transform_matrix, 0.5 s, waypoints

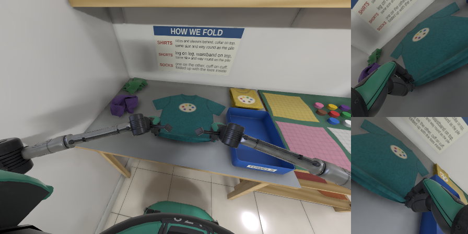R 454 -115 48, 1 0 -100, 100 0 1, 0, tips 14 40 125, 21 53 126, 3 51 126, -12 47 122, -27 48 110. L 453 166 48, 1 -1 -100, -100 -1 -1, 0, tips 15 -40 125, 21 -53 126, 5 -50 125, -12 -47 122, -27 -49 110. Base. Head 9 43. Camera 119 12 555, 66 11 -74, 15 -99 -1
right matrix: -0.003 1.000 0.014 0.454 1.000 0.003 0.004 -0.115 0.003 0.014 -1.000 0.048; gripper: 0.000; thumb: 0.014 0.040 0.125; index: 0.021 0.053 0.126; middle: 0.003 0.051 0.126; ring: -0.012 0.047 0.122; little: -0.027 0.048 0.110
left matrix: 0.014 -1.000 0.014 0.453 -1.000 -0.014 -0.005 0.166 0.006 -0.014 -1.000 0.048; gripper: 0.000; thumb: 0.015 -0.040 0.125; index: 0.021 -0.053 0.126; middle: 0.005 -0.050 0.125; ring: -0.012 -0.047 0.122; little: -0.027 -0.049 0.110
base: 0.000 0.000 0.000
head: 0.151 0.751

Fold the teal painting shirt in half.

right matrix: -0.013 1.000 0.008 0.469 1.000 0.013 -0.006 -0.096 -0.006 0.008 -1.000 0.108; thumb: 0.019 0.076 0.107; index: 0.019 0.032 0.116; middle: 0.005 0.041 0.120; little: -0.027 0.048 0.109
left matrix: 0.011 -1.000 0.004 0.469 -1.000 -0.011 -0.009 0.187 0.009 -0.004 -1.000 0.107; thumb: 0.019 -0.073 0.107; index: 0.019 -0.034 0.117; middle: 0.005 -0.041 0.120; ring: -0.012 -0.046 0.122
head: 0.149 0.750
